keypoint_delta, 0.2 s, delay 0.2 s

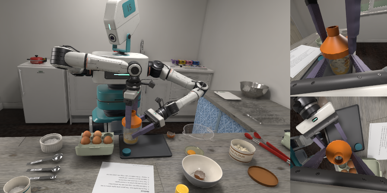R -33 420 808, 1 100 2, -21 2 -98, 94. L -35 476 806, -83 34 -44, -47 0 88, 80. Base. Camera 537, 3 34 94, 100 -8 0

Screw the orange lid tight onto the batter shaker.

R500503498497502478501498514 L500500502507500483494500511 B500500500
